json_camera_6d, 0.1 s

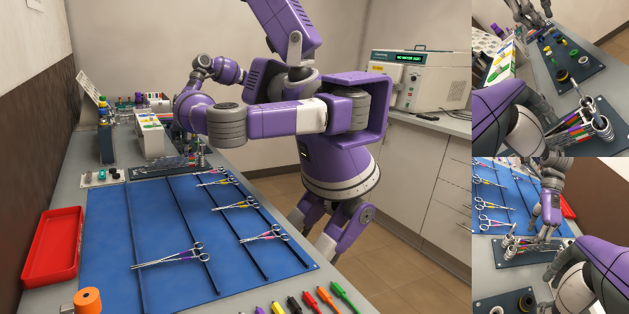R -178 -186 1250, -3 93 37, -38 33 -86, 28, tips 15 25 125, 24 68 125, 6 68 125, -10 40 66. L -190 -24 1094, -2 92 39, 43 36 -83, 31, tips 15 -24 125, 24 -70 126, 6 -70 126, -10 -40 66. Base. Camera 462, 3 -93 -37
{"right": {"position": [-0.178, -0.186, 1.250], "rotation": [0.924, 0.166, -0.344, -0.381, 0.330, -0.864], "gripper": 0.028, "thumb": [0.015, 0.025, 0.125], "index": [0.024, 0.068, 0.125], "middle": [0.006, 0.068, 0.125], "ring": [-0.010, 0.040, 0.066]}, "left": {"position": [-0.190, -0.024, 1.094], "rotation": [0.903, -0.153, 0.402, 0.430, 0.356, -0.830], "gripper": 0.031, "thumb": [0.015, -0.024, 0.125], "index": [0.024, -0.070, 0.126], "middle": [0.006, -0.070, 0.126], "ring": [-0.010, -0.040, 0.066]}, "base": [0.000, 0.000, 0.000]}

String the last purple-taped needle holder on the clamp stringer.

{"right": {"position": [-0.179, -0.185, 1.250], "rotation": [0.924, 0.166, -0.344, -0.381, 0.330, -0.864], "gripper": 0.028, "thumb": [0.015, 0.025, 0.124], "index": [0.024, 0.068, 0.125], "middle": [0.006, 0.068, 0.125], "ring": [-0.010, 0.040, 0.066]}, "left": {"position": [-0.184, -0.005, 1.046], "rotation": [0.904, -0.151, 0.399, 0.426, 0.355, -0.832], "gripper": 0.031, "thumb": [0.015, -0.024, 0.125], "index": [0.024, -0.070, 0.126], "middle": [0.006, -0.070, 0.126], "ring": [-0.010, -0.040, 0.066]}, "base": [0.000, 0.000, 0.000]}
